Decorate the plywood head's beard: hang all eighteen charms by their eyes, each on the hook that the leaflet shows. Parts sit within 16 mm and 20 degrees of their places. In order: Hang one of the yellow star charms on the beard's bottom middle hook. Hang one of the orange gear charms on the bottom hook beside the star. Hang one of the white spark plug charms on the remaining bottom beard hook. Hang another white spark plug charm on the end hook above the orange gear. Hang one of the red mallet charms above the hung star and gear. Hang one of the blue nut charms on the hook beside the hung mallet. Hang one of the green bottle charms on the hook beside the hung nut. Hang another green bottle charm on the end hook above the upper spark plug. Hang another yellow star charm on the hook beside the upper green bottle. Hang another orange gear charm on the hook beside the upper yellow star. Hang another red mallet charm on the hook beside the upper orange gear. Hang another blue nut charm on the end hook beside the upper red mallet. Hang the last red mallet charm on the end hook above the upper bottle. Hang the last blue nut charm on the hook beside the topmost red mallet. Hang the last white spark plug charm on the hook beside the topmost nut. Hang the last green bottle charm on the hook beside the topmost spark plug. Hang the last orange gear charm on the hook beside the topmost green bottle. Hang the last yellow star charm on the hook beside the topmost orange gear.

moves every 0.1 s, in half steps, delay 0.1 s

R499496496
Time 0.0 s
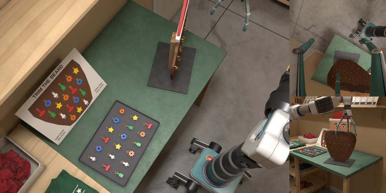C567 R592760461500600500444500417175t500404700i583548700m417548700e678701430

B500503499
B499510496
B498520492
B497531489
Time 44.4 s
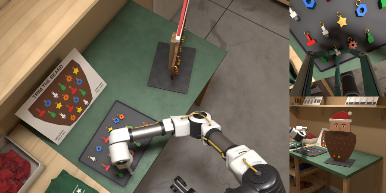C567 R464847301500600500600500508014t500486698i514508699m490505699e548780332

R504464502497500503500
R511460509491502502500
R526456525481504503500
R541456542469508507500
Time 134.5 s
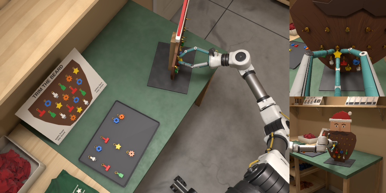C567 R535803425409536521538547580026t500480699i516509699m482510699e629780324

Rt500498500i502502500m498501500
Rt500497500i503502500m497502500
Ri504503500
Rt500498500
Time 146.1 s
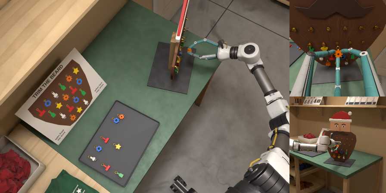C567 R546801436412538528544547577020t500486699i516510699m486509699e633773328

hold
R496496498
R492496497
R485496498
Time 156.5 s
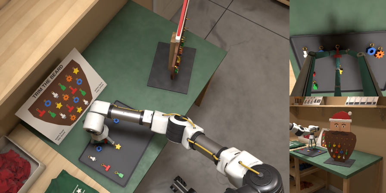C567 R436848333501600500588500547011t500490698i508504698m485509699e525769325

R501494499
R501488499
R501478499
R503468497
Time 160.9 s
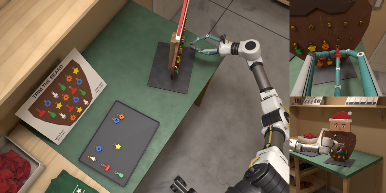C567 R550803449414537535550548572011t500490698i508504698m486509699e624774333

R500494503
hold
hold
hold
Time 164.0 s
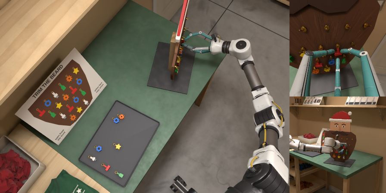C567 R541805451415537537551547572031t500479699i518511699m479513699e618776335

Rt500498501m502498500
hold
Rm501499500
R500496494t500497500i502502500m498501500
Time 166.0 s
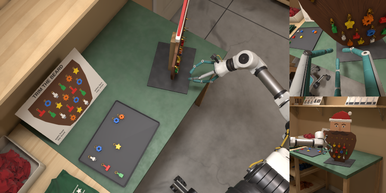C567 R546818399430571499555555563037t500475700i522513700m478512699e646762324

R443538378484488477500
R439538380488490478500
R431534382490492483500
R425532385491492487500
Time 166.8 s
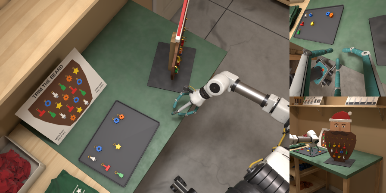C567 R521831359443581485558552562037t500475700i522513700m478512699e641765327

R385508418492500497500
R377504428492500494500
R371502436492502494500
R367502446493502490500e374562522
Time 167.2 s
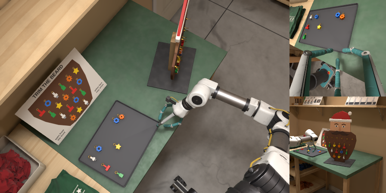C567 R500832347446582481561553559037t500475700i522513700m478512699e625776331

R363500454494502487500e357554524
R360500459494504481500e342542525
R359498464495504477500e329526526
R357498465497506473500e318510523
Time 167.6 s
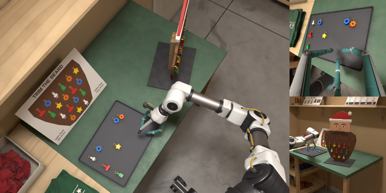C567 R479833341454586479566549556037t500475699i522513700m478512699e598784335

R356496463500506467500e307494519
R357498462503508462500e297476509
R359498458508510461500e295462495
R363500454510512461500
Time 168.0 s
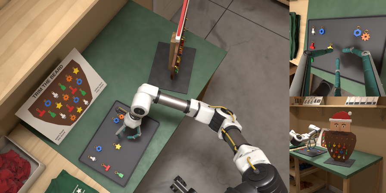C567 R453834334475595482579531553037t500475700i522513700m478512699e563782336

R374506447515514462500
R385510445519514464500
R402514446520512471500
R422516450519512477500
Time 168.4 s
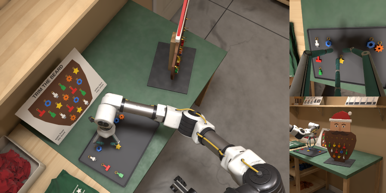C567 R436836327492599491587511549037t500475700i522513700m478512699e531771329

R444518459516508485500
R462514470513506491500
R478510482
R488504490504502499500
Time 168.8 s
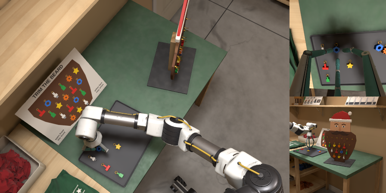C567 R429839322500600499589501546037t500475699i522513700m478512699e519766321

hold
hold
hold
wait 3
R500500497
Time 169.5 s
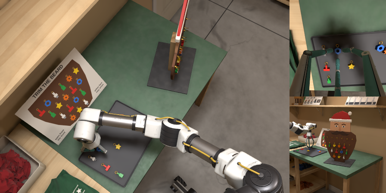C567 R428840322500600499589501545037t500475700i522513700m478512699e518766321

hold
hold
hold
R500502497501496499500
R499508499501492499500
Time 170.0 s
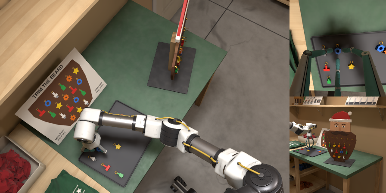C567 R428840322500600500589500546037t500475700i522513700m478512699e518766320

R499518499501490499500
R499526499500492500500
R500528497500494500500
R500526497t500503500i497498500m502499500
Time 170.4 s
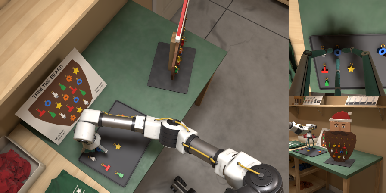C567 R428845322500600500586500550037t500475699i522513700m478512699e518766319

R500518497t500505500i495497500m504498500
R500512497t500505500m504498500
Rt500505500i495497500m504498500
R500502497t500505500i495497500m504498500
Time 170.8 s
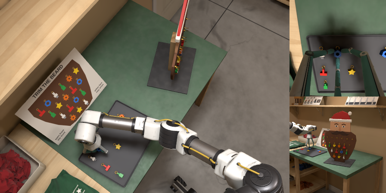C567 R428847322500600500586500551026t500481699i517510700m483510699e517767318

Rt500505500i495497500m504498500
Rt500501499i498498499m502499499
Rt500505498i492495497m507496497
Rt500509497i487492495m512493496
Rt500511496i486491494m514492495
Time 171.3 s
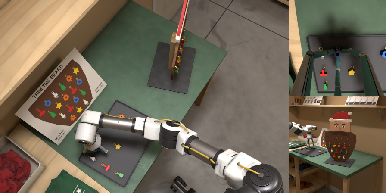C567 R428847322500600500586500551022t500483699i514509699m485509699e517767318

hold
Ri486492495
Rt500510497
hold
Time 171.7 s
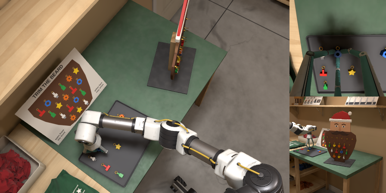C567 R428847322500600500586500551021t500484698i514509699m485509699e517767318

hold
R500492497
R500486497e503504497
R501476499e501500501
R503470497
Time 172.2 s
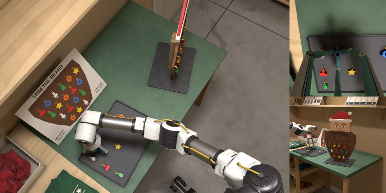C567 R428846322500600500586500551021t500484698i514509699m485509699e518768318

R508462503497500503500
R518458508493498504500
R536458519485496511500
R554462527478492517500
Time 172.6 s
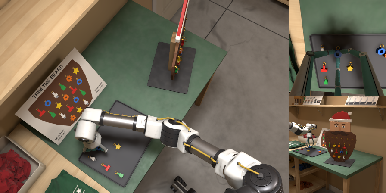C567 R430839323497600496586504551021t500484698i514509699m485509699e522768323

R575468532472490526500
R593474534470488533500
R609480531471488540500e672572541
R620484528475490544500e691574523
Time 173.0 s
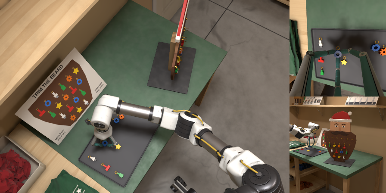C567 R441835328483597481581524554021t500484698i514509699m485509699e546778333

R632488523481492547500i487491495m513491495
R638490521486494547500
R642492519491496543500
R641492521495498539500e698520468
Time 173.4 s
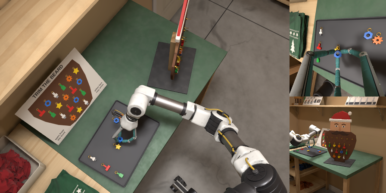C567 R462833332459586470567551554021t500484699i514509699m485509699e583788333

R638494526497498532500e680504463
R633496533502500526500e663490462
R630498544505500520500
R625500551505502514500
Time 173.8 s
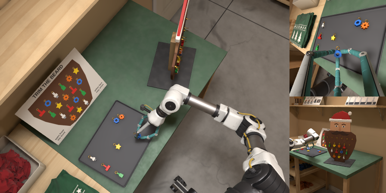C567 R485831337443576469556563553021t500484699i514509699m485509699e612787327

R620500561505502512500
R616500568505504509500
R610498576507504507500e580462475
R607496581507506507500i487490495m514493495
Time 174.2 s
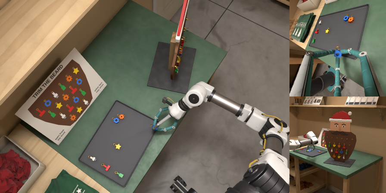C567 R506831349437573472552566555021t500484699i514509699m485509699e630780323

R601492587508506509500
R598488590508508509500
R593482594508510512500
R590476596509512513500
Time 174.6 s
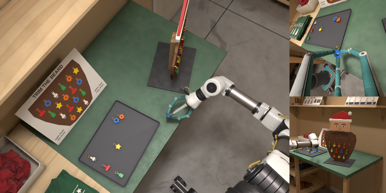C567 R523830365432570478551566555021t500484699i515508699m485509699e639775320

R585472599511514515500e521496481
R580468600512514516500
R576466601515516519500
R571464605516516521500
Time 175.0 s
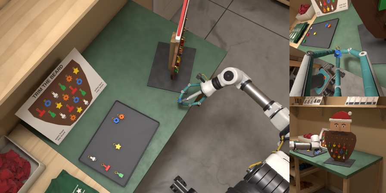C567 R539824385423563489548568556021t500484699i515508699m485509699e642774317

R566464605517518519500t500509498i486492495m513491495
R559462609522518518500
R550464611523518517500
R541462614526518514500
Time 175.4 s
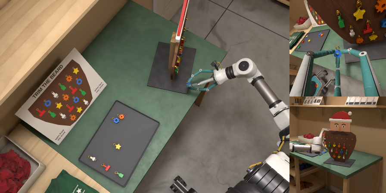C567 R548819403417555502546567558021t500483699i514508699m485508699e640776318

R534462618526518511500
R525460620528518510500
R517460620528518507500
R509460619528518504500
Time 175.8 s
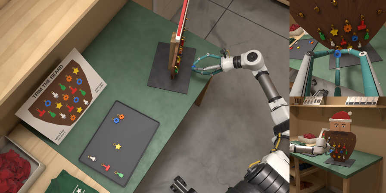C567 R553812425414547518547561563021t500483699i514508699m485508699e633776324

R501458620527518503500
R497460619524520500500
R495460607520520498500
R494464592519518497500
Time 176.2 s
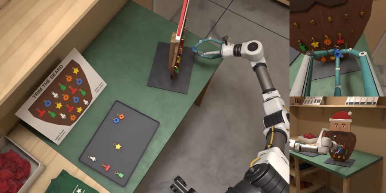C567 R554805450416542536554552566021t500483699i514508699m485508699e623773334

R494470568513514496500
R495478548509510498500t500511497i488491495
R494484527506508497500
R498490513
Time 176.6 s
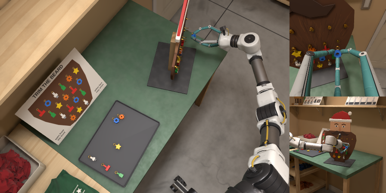C567 R553801461420540544559547566021t500483699i514508699m485508699e618770339

hold
R500494497
hold
hold
hold
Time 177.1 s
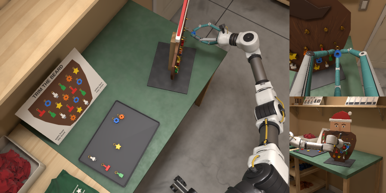C567 R553801462420540545560546565021t500483699i514508699m485508699e618770339

hold
R499492493
hold
hold
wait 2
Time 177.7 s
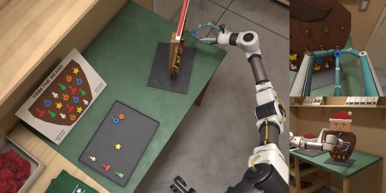C567 R553800462420540545560546565021t500483699i514508699m485508699e618770339

R496498496
R492498497
R486500499
R482500501
R479500500
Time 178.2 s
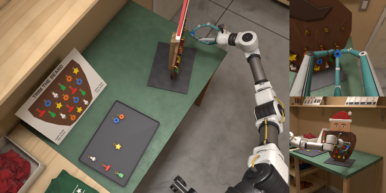C567 R551801463420541545560546565021t500483699i514508699m485508699e617770340

R477500502
R479502500
R479504500
R480504499
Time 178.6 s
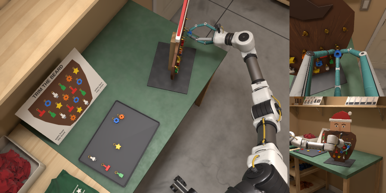C567 R547802464420540545560546565021t500483699i514508699m485508699e614771341

R485502498
R487500498
R492498497t500508498i490494497m510494497
R494498497t500503499i497498499m503498499
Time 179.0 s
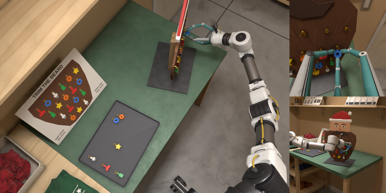C567 R545803464420540545560546565021t500483699i514508699m485508699e612771341

Rt500499500i501500500m499500500
R500498494t500499500i501500500m499501500
R500498494t500498500i501501500m499501500
Rt500498500i502501500m498501500
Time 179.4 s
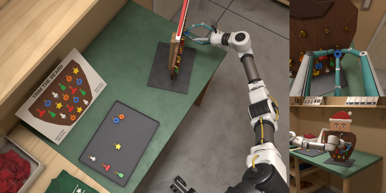C567 R544803464420540545560546565026t500481699i516509699m483510699e612771341

Rt500495500i505503500m495503500
Rt500495500i505503500
hold
hold
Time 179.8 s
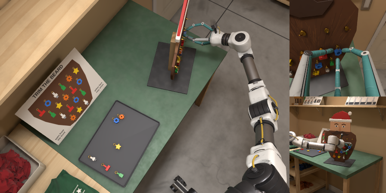C567 R544803464420540545560546565036t500475699i521512700m478512699e612771341

hold
hold
hold
hold
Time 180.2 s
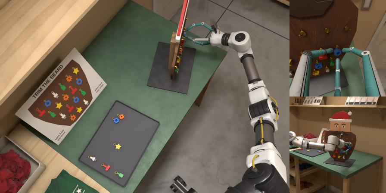C567 R544803464420540545560546565037t500475699i521512700m478512699e612771341

hold
R506492492i499499500m501500500
R512488486t500505499i493496498m506497498
R524482481t500502500i498499500m502499500
R529480476t500503499i497498499m503498499
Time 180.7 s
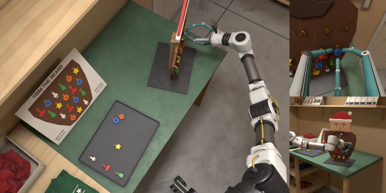C567 R546803463420541545560546565030t500478699i518510699m481511698e614771340

R536482465497498500500t500499501i502502501m499501501
R535490452492496500500e536504480
R530498432486492499500
R525508415479488498500
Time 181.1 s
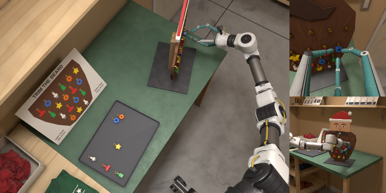C567 R551801458420542543559548565032t500477700i519511699m481512699e622772336

R518516395473484494500
R511522382468484491500
R503524373465482488500
R495526370464482487500
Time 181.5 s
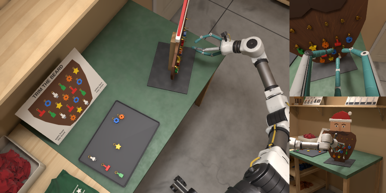C567 R554805439419551529556556561032t500477700i519511699m481512699e634770329

R486530369465482483500
R478534372468484480500
R469538374473486476500
R461542376479488474500e526482487
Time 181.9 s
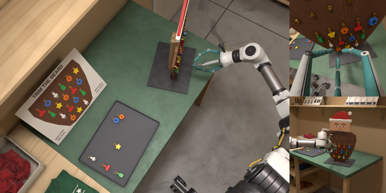C567 R552812414424564508558561554032t500477700i519511699m481512699e643766325

R450544380484490474500
R442546383488492475500
R436544385494492478500
R430542388497492481500
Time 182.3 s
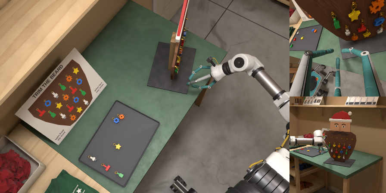C567 R544820396433575500563557553032t500477700i519511699m481512699e646763323

R426538389496494487500
R422532390496496490500
R417526391495496494500e480526502
R412522394493496495500e470538503
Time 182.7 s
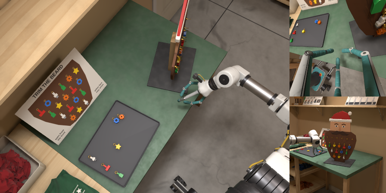C567 R532828377440580497566552554032t500477700i519511699m481512699e645764324

R406516396489496497500e457548506
R401512400486496497500e444552510
R397508407485496495500e428556516
R394506410483494494500e416558520
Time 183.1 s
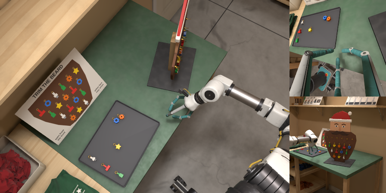C567 R514831357443581489567554551032t500477700i519511699m481512699e636773326

R389502414483494491500e400558524
R386500417484494485500e386554526
R382498421487494482500e371548528
R381498422488494478500e358540529
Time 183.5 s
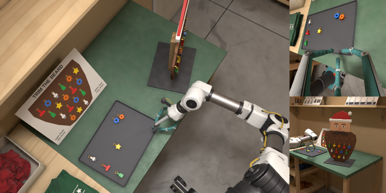C567 R498832344448583480569554548032t500477700i519511699m481512699e616783330

R381496422491496476500e349532524
R382496421494496473500e340522521
R382494418500498470500e331512513
R381496416506500468500
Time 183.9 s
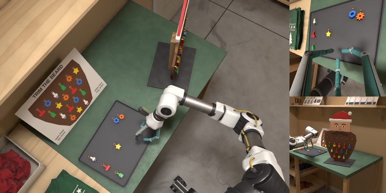C567 R476833328463589474576545548032t500477700i519511699m481512699e588787334

R381498414512502465500
R382500412517504465500
R384504408521506467500e318474466
R390510408524508467500
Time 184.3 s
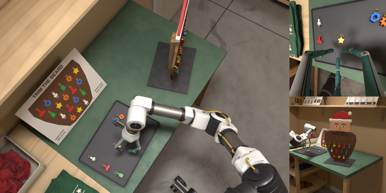C567 R459834316480596481583527549032t500477700i519512699m481512699e556785331

R402516410525508471500e344456453
R419520420524508476500e367444464
R441520438519506485500e402448476
R461516457513504491500e434464478
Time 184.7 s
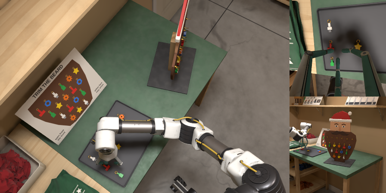C567 R442838301498600496588504547032t500477700i519511699m481512699e531776324

R479510474507502496500e464482484
R489506485503502497500
R496502493501500499500
R499500496
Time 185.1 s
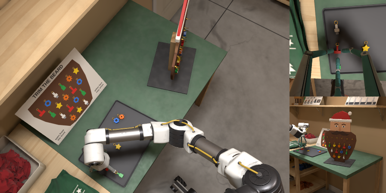C567 R440840298500600500589500546032t500477700i519511699m481512699e526774321

hold
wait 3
R500500500
hold
hold
